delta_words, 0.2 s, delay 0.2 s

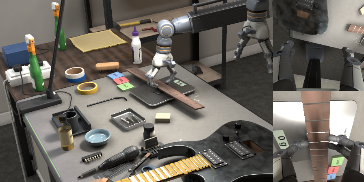R 41 852 1711, -12 99 -8, -83 -15 -54, 45, tips 0 -32 130, 12 30 131, -12 31 131. L 341 616 1359, 0 100 0, -61 0 80, 126, tips 0 75 145, 12 -74 147, -12 -74 147. Camera 890, -3 45 89, 100 7 0

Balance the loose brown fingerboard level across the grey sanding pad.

R right 1 down 8 tipaway 0 close 15t500512495i500490496m500491497 L right 0
